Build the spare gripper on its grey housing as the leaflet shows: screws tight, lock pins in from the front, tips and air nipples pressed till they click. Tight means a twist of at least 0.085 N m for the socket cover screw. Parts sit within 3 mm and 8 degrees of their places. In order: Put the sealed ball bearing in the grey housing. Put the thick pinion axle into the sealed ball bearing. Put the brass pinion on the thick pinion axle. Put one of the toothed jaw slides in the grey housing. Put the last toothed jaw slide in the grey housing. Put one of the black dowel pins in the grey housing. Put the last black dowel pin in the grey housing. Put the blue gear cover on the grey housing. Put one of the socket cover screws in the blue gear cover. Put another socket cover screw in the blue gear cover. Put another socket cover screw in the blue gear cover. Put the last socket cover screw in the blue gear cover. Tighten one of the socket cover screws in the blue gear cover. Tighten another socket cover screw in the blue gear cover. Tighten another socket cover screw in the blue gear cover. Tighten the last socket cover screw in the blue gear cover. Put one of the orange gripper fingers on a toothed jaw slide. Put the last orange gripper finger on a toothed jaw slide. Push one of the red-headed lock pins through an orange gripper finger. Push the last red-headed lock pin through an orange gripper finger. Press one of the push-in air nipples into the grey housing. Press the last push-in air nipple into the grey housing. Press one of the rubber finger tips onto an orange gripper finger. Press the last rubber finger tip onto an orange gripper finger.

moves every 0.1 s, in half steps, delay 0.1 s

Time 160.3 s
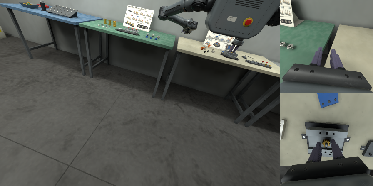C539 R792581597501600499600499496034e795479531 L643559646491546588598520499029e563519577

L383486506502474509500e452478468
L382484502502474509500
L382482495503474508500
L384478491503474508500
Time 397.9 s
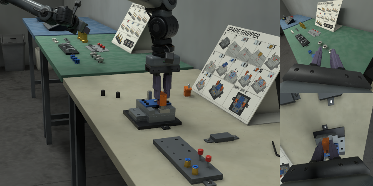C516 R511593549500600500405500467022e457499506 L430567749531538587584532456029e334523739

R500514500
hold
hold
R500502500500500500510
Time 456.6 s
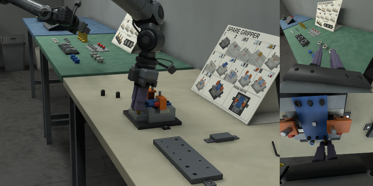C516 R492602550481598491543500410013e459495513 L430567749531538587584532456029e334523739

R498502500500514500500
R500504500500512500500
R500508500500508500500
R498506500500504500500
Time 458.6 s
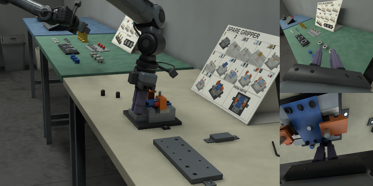C516 R492604550481598493531500405013e459498512 L430567749531538587584532456029e334523739

R498490500
hold
hold
R498496500498500502510
R498500500498500502509
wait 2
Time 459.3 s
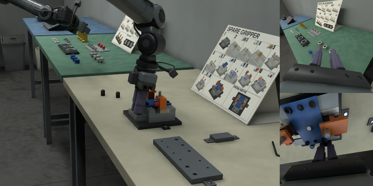C516 R492604550480598493531499405013e459498512 L430567749531538587584532456029e334523739

hold
hold
hold
hold
hold
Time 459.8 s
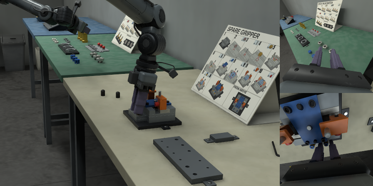C516 R492604550480598493531499405022e459498513 L430567749531538587584532456029e334523739

R500484500500500500507
R498466504502498500500
R494454526502492496500
R487452552502486494500e500468516
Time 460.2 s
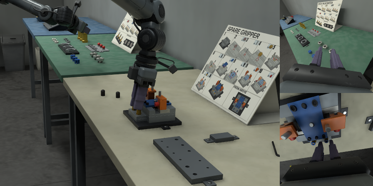C516 R492600551480598493532500405022e458496512 L430567749531538587584532456029e334523739

R481462580502480492500e504468532
R475474596504476492500
R471484604506474492500
R473492604506476492500
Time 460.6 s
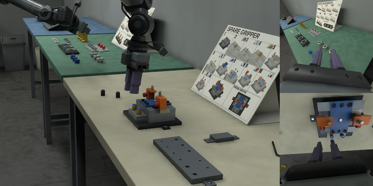C516 R487592569488599493547500412029e459490517 L430567749531538587584532456029e334523739

R473500604506476492500
R473506604506476492500
R471514604506476494500e507502578
R473520604506478494500
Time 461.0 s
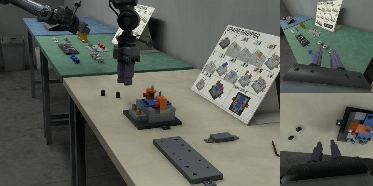C516 R481592592495600495562500422029e461490531 L430567749531538587584532456029e334523739

R475526596506480494500
R477532586506482494500
R483536566506486496500
R487538548504490498500
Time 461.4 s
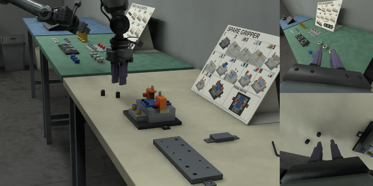C516 R475599612499600499573500432029e462493548 L430567749531538587584532456029e334523739

R492532528
R496522514
R498512506
R500504502
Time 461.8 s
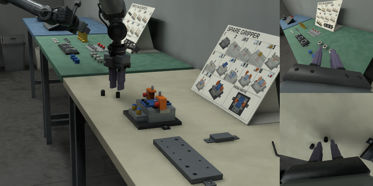C516 R474605618500600500575500434029e461498555 L430567749531538587584532456029e334523739

hold
hold
R500510500
R500520500
R500526500
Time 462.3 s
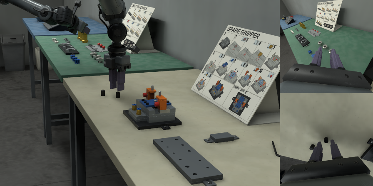C516 R474606618500600500575500434029e461499555 L430567749531538587584532456029e334523739

R500526500
R502522500
R500516500
R500508500
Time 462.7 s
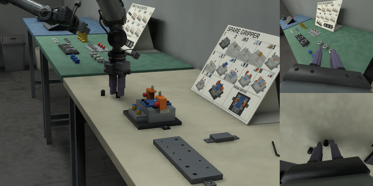C516 R474611618500600500575500434029e461503556 L430567749531538587584532456029e334523739

hold
R500500502
hold
R500500500
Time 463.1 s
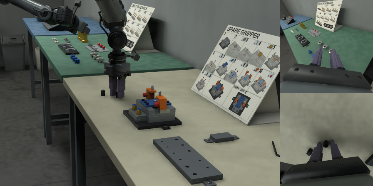C516 R474612618500600500575500434029e461503556 L430567749531538587584532456029e334523739

hold
hold
hold
R500500500500500500471
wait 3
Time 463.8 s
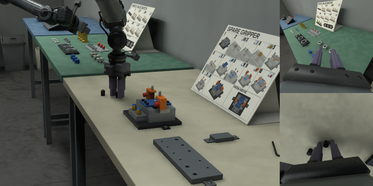C516 R474612618500600500575500434029e461503556 L430567749531538587584532456029e334523739

hold
hold
hold
hold
R500484500
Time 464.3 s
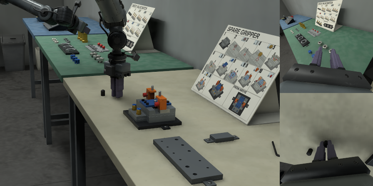C516 R474612618500600500575500434012e461503556 L430567749531538587584532456029e334523739

R502466496
R508444486500502500500
R514430474500504500500
R524424458500506500500e499444452
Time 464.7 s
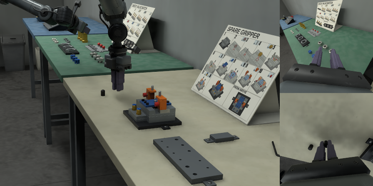C516 R475603616500600500575500433012e462499554 L430567749531538587584532456029e334523739

R531424442500508500500
R537434428500510500500
R541446420500510500500
R543458416500510502500
